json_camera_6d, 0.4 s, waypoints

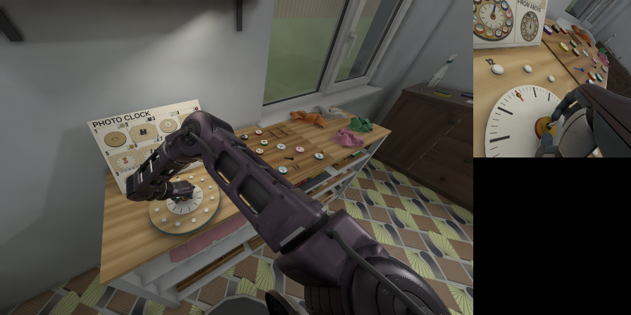R -195 153 604, 3 72 69, 73 -49 48, 12, tips 15 22 91, 14 55 92, 5 37 54, -8 35 48, -18 35 44. Base. Camera 555, 0 -74 -67
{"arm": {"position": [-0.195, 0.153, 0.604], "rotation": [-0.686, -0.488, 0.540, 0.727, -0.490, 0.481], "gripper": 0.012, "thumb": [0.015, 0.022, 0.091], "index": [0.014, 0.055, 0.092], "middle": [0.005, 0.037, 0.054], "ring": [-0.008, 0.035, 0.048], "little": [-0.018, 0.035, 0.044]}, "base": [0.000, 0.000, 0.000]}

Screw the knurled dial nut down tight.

{"arm": {"position": [-0.195, 0.153, 0.607], "rotation": [-0.878, -0.321, 0.355, 0.478, -0.619, 0.623], "gripper": 0.016, "thumb": [0.013, 0.018, 0.091], "index": [0.018, 0.058, 0.092], "middle": [0.005, 0.037, 0.054], "ring": [-0.008, 0.035, 0.049], "little": [-0.018, 0.034, 0.044]}, "base": [0.000, 0.000, 0.000]}
